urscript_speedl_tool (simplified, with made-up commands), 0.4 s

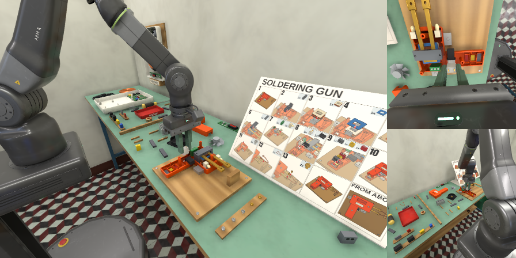R -47 324 487, -1 100 0, -77 0 -63, 21. Base. Camera 402, -3 47 88, 100 5 0

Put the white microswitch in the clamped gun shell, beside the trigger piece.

speedl(in_tool([0.001, 0.000, 0.006, 0.00, 0.01, 0.04]), a=5)
rq_move(255)
set_base([0.000, 0.000, 0.000])
